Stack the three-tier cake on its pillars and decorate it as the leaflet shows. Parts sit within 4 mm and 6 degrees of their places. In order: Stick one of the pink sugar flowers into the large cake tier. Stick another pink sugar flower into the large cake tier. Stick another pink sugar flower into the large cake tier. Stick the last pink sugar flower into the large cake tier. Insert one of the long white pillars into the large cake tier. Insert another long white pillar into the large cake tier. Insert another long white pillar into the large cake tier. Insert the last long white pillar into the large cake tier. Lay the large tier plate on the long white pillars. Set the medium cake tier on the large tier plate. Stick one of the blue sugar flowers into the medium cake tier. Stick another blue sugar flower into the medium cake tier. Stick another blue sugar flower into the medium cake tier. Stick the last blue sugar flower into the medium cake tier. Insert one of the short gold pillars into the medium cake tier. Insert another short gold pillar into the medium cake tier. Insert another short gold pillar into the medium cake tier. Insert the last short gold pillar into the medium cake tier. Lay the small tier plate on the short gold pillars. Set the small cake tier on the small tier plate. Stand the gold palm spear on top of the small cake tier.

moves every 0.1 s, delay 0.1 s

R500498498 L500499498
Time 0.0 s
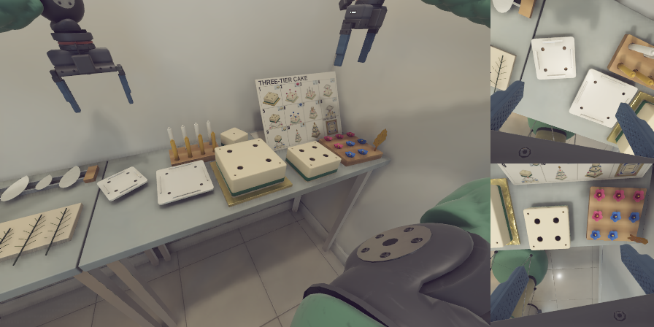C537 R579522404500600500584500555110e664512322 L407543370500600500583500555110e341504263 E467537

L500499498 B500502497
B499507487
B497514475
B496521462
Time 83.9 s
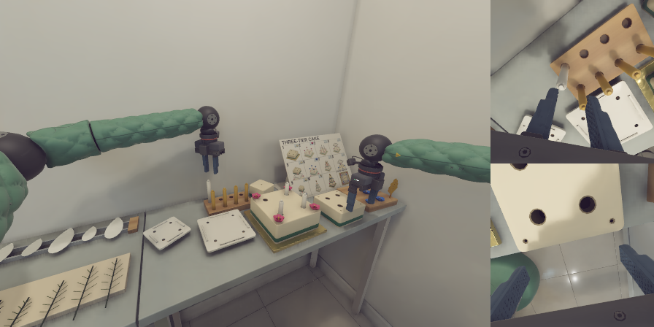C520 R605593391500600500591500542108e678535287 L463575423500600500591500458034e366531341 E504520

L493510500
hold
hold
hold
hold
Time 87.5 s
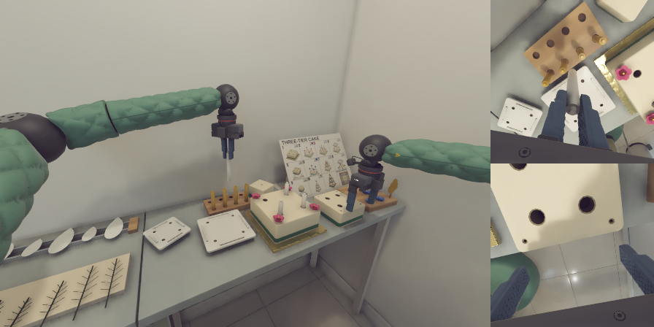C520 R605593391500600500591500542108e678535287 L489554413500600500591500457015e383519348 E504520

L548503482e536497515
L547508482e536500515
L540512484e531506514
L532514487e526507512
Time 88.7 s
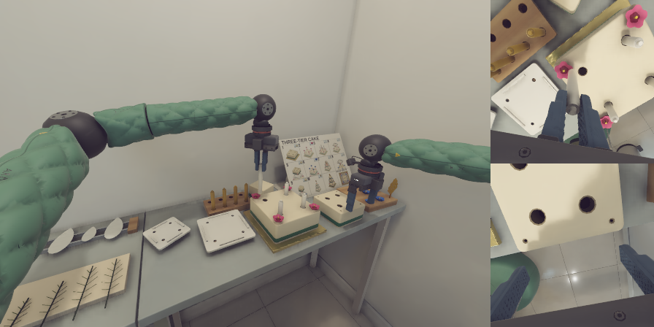C520 R605593391500600500591500542108e677535287 L515563405500600500591500457015e399520355 E504520

L513508492
L513511492
L508510495
L502510497
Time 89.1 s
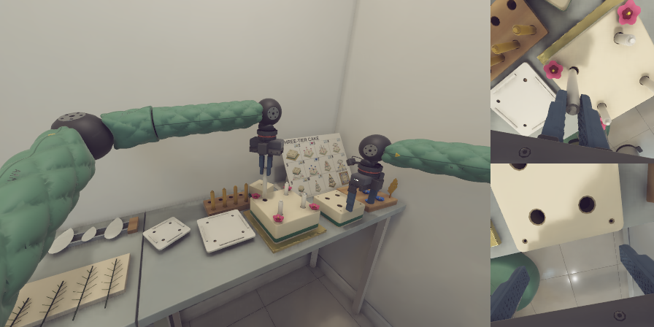C520 R605594391500600500591500542108e677535287 L519567402499600500591500458015e401521356 E504520

L499512498
L498517499e504510504
L499522499
L499526499
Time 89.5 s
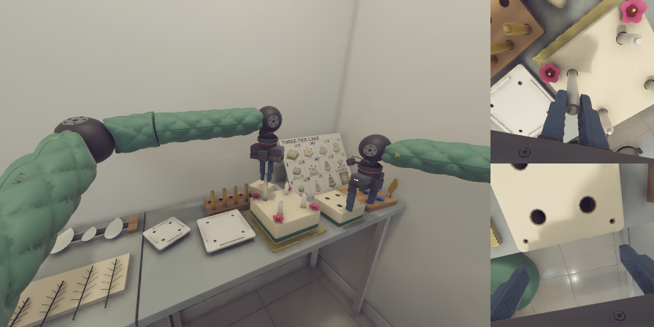C520 R605593391500600500591500542108e677534287 L520575402500600500591500457015e401524357 E504520

L499527499
L499523499
L499517499
L499510499
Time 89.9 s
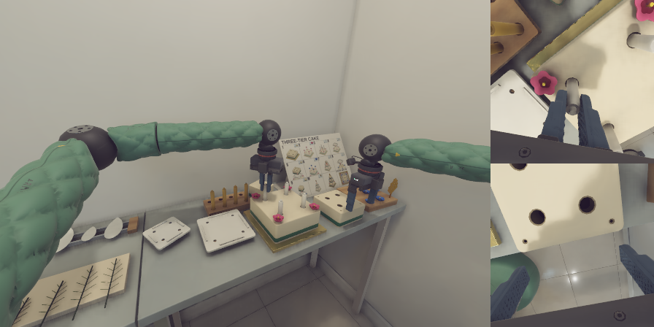C520 R605593391500600500591500542108e677534287 L519585402500600500591500457015e401529358 E504520

L499506498
L499503499
L499500499
hold
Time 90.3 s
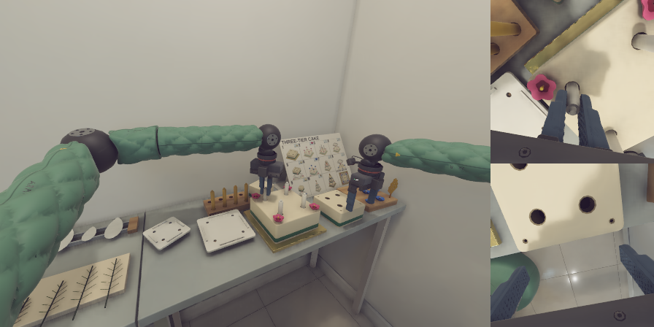C520 R605593391500600500591500542108e677534287 L519587402500600500591500457015e400531358 E504520

hold
L499499499500501500519
hold
hold
hold
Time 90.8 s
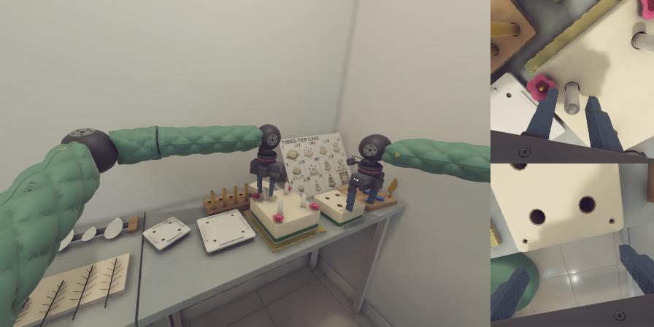C520 R605593391500600500591500542108e677534287 L519587402500600500590500457034e400531358 E504520

hold
hold
hold
hold
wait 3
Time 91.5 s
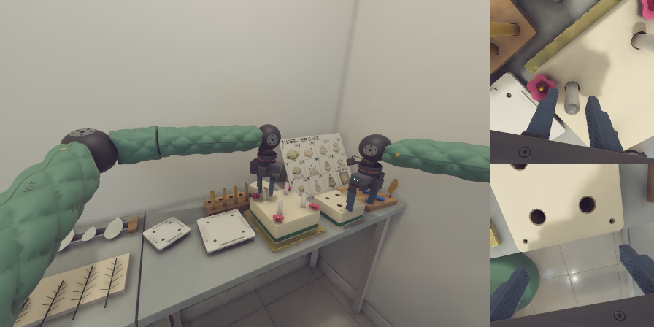C520 R605593391500600500591500542108e677534287 L519587402500600500590500457034e400531358 E504520

hold
hold
L499487499e506495501
L499475499e506488499
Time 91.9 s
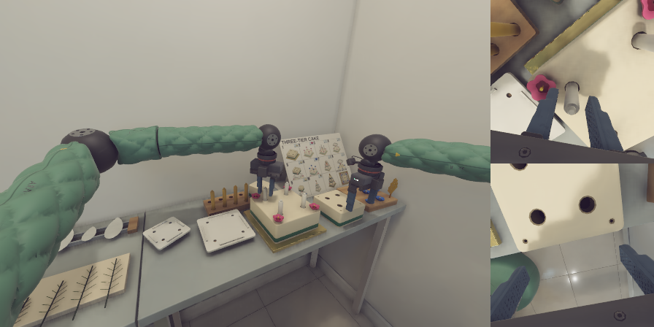C520 R605593391500600500591500542108e677534287 L519586402500600500590500457034e401530358 E504520

L498461497501499500500
L495455495501497500484
L485454490500492500500
L475464484500487500500
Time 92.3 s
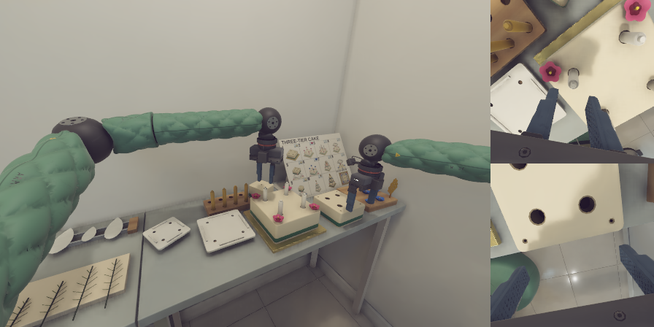C520 R605593391500600500591500542108e677534287 L517569400499600500592501462018e398521355 E504520

L468480479500484500500e473491487
L465494477500482500500e469495486
L464506476499482500500e468502487
L465512476499482500500
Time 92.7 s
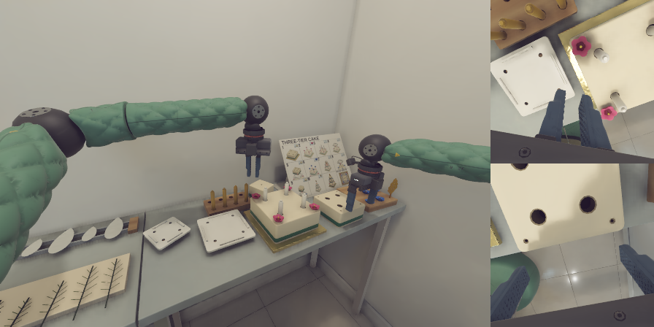C520 R605593391500600500591500542108e678535287 L504565391500600500599500485018e385518348 E504520

L465517476500481500500
L465521476500481500500
L464526476500482500500
L464531476500482500500e467515484
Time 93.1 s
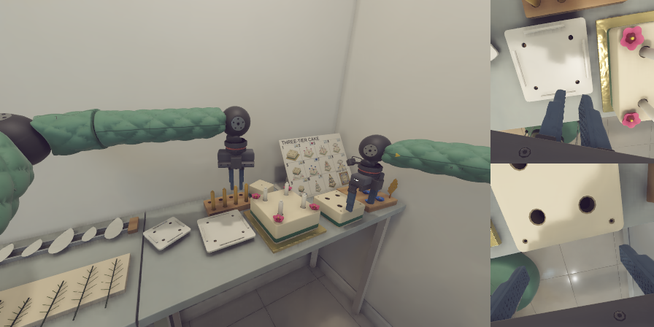C520 R605594391500600500591500542108e678535287 L489575382499600500599500512018e369522341 E504520

L466532477500482500500e469515484
L468533478499483500500e472516485
L472532481499486500500
L478530485500489500500
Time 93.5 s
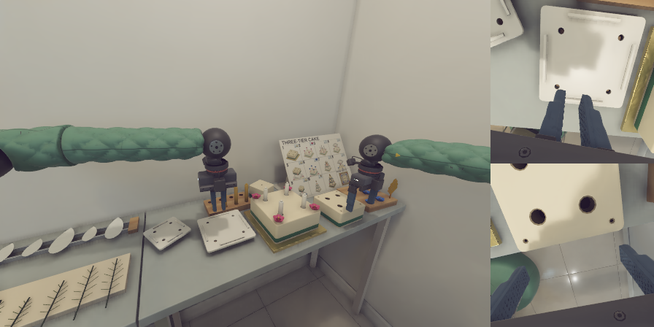C520 R605593391500600500591500542108e678535288 L477589373500600500593500535018e357527334 E504520

L486524490500493500500
L492517494500496500500
L496508497
hold
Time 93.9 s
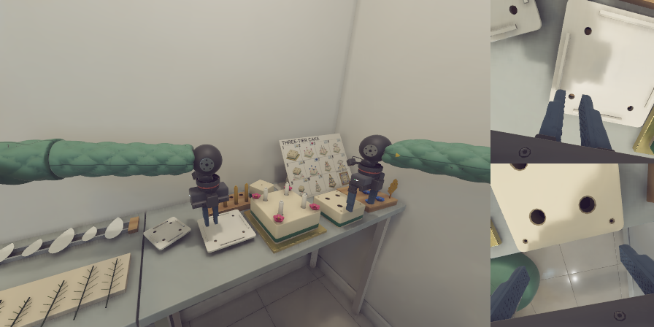C520 R605594391500600500591500542108e678535287 L473597370499600500591500542018e353532332 E504520

L500499499
hold
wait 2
L490507501
L482516503
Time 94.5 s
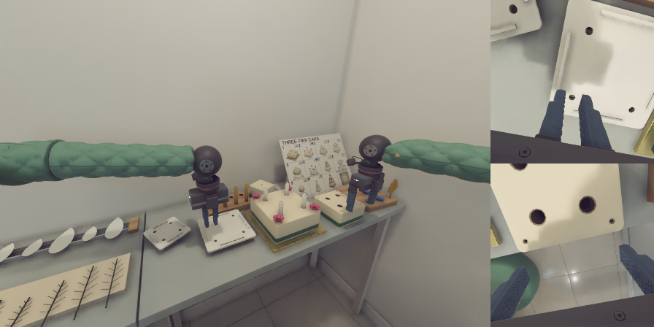C520 R605593391500600500591500542108e678535288 L473597370499600500591500542018e352532331 E504520

L481522503e490514495
L488520502e496510499
L495516500
L499512499
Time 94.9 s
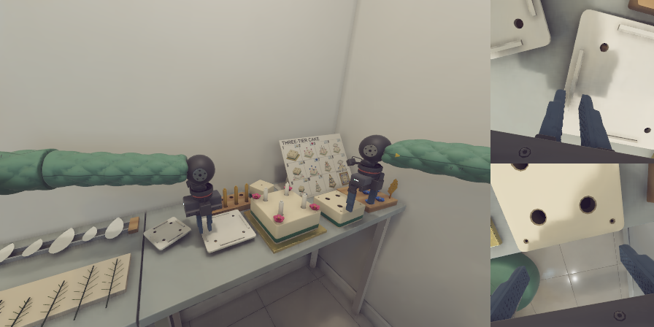C520 R605594391500600500591500542108e678535288 L467606372500600500591500542018e349537329 E504520

L500508499
L499505499
hold
L499500499
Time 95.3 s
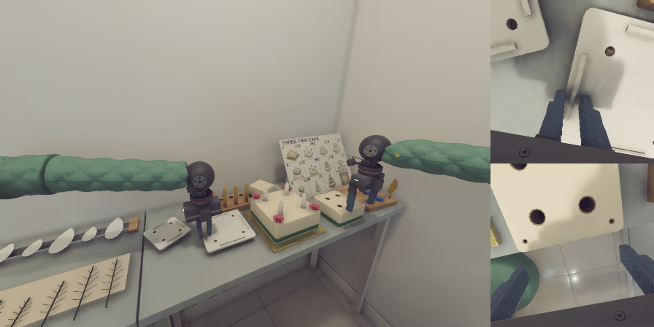C520 R605594391500600500591500542108e678535288 L466609372499600500591500542018e349538330 E504520

L499500499500500500482
hold
hold
hold
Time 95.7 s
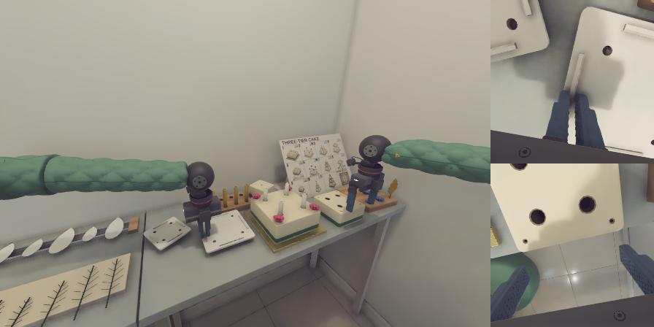C520 R605594391500600500591500542108e678535288 L466609372500600500591500542005e348538330 E504520

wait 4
L499489500
L500475500
L502459500e504484500
L505449500e506479500
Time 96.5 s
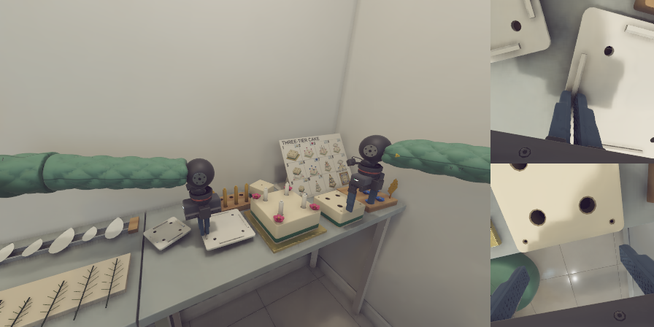C520 R605594391500600500591500542108e678535287 L467603372499600500591501542006e349535329 E504520

L511444501e511478504
L517446503500500499500e518479509
L526452507e525478515
L535458509501500499500e533478520
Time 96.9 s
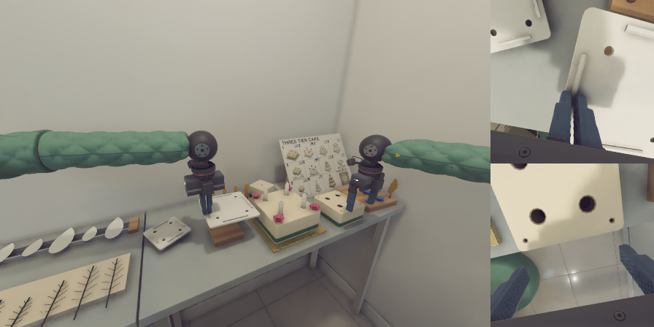C520 R605593391500600500591500542108e678535288 L472582373500600500591500542006e355524331 E504520

L543467510501500499500e540481524
L548475511e544485526
L550484512501500498500e547490527
L552491513e548493527
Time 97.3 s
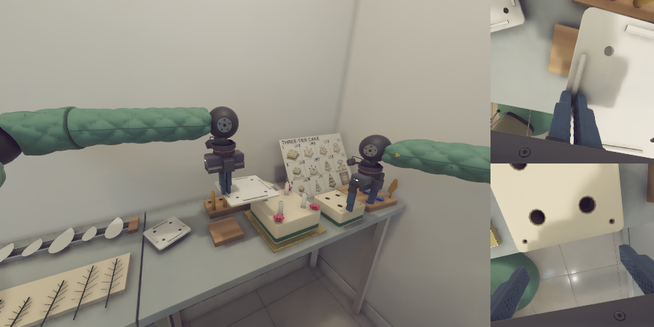C520 R605593391500600500591500542108e678535287 L490569378500600500591500542006e372516341 E504520

L552499513501500498500e549498527
L550505513e549503526
L544511511501500498500e544506522
L537514509
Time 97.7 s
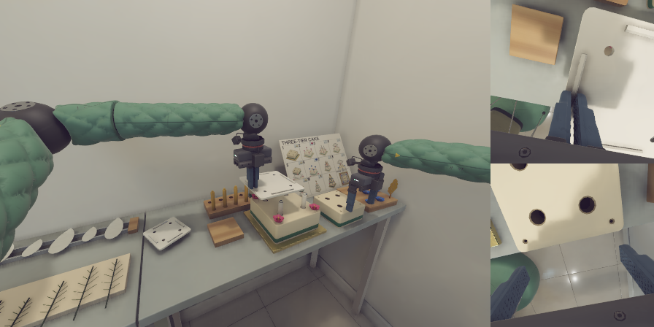C520 R605594391500600500591500542108e677535287 L512570384501600500591498542006e391515350 E504520

L523515505
L511513502
L503508500501500499500
hold
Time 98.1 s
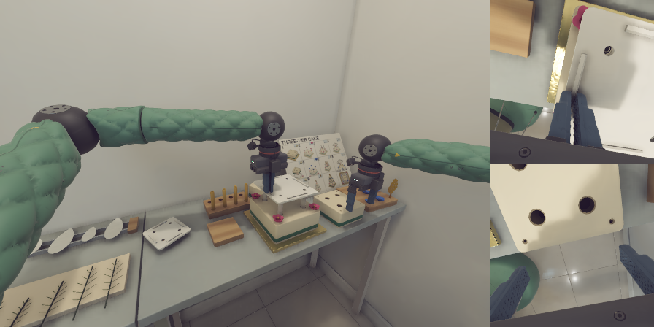C520 R605593391500600500591500542108e677534287 L521576386502600501591497542006e397517353 E504520

hold
hold
L499500500501500499500
L499501500
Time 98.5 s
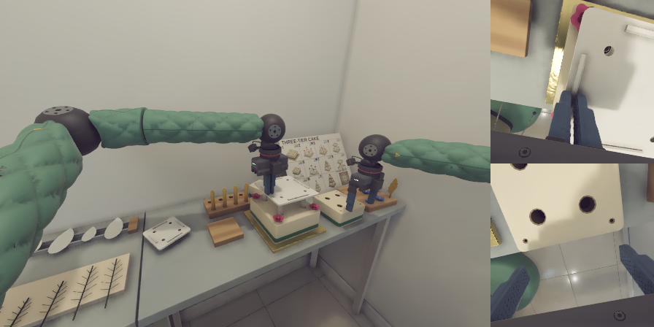C520 R605593391500600500591500542108e677535287 L521577386503600502591497542006e397517353 E504520

L498501500
L499501499
L499502499
L500502499
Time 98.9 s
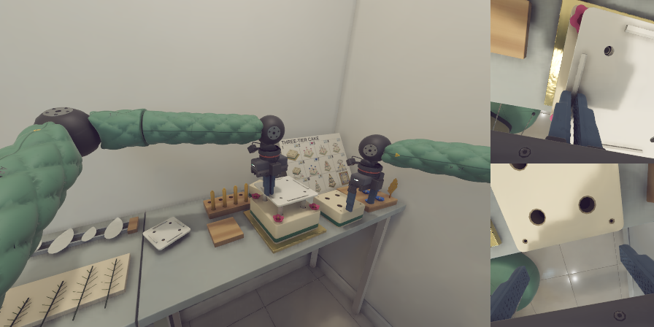C520 R605593391500600500591500542108e677535287 L521578386503600502591496542006e396518353 E504520

L499501499
L499501499
hold
hold
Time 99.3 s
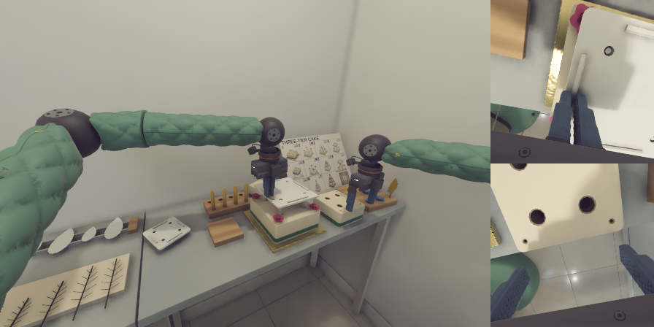C520 R605593391500600500591500542108e677535287 L521579386503600502591496542006e396519353 E504520

hold
hold
hold
L499499499500500500513
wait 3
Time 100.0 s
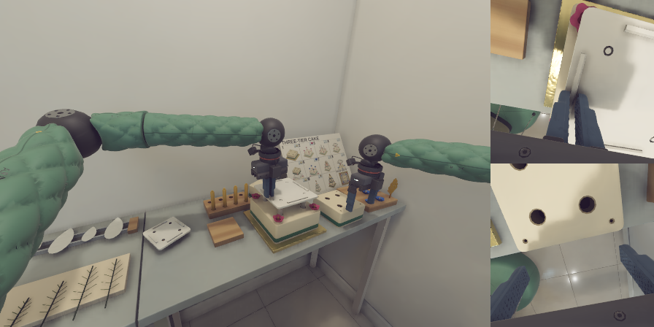C520 R605593391500600500591500542108e677535287 L521580386503600502591497542019e396519354 E504520

hold
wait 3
L500487499500501500500
L503475501500503500482
L512468507501508500500
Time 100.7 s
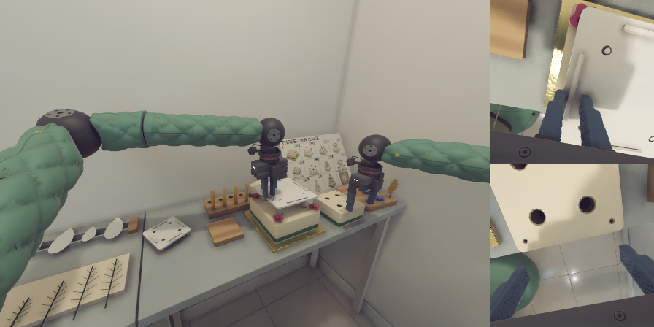C520 R605594391500600500591500542108e677534287 L521577386503600502591497541019e397517353 E504520

L520471513500514500500e529494507
L527479516500518500500
L528489518500520501500
L528496518500520501500
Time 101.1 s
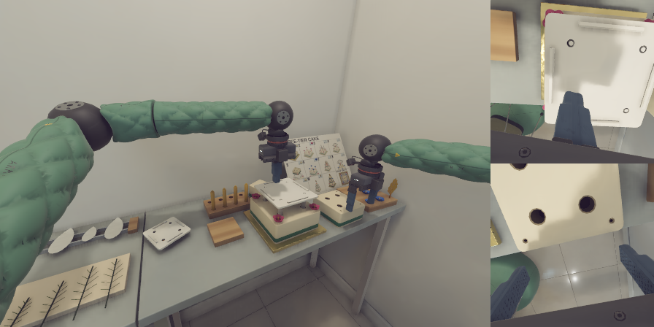C520 R605593391500600500591500542108e677535288 L530567392503600501597497522000e408515356 E504520

L528498519500520500500
L528500518501520500500
L527501518501520500500e540511510
L528502517501520500500e540509508
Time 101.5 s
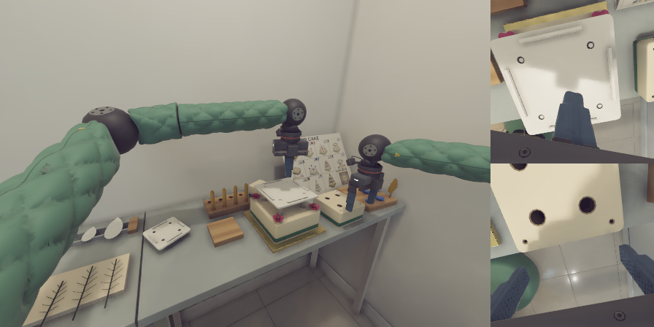C520 R605593391500600500591500542108e677534287 L542567400502600500600498493000e422519360 E504520

L528504518500520500500
L529507518500520500500
L528508519501520500500
L528509518501520500500
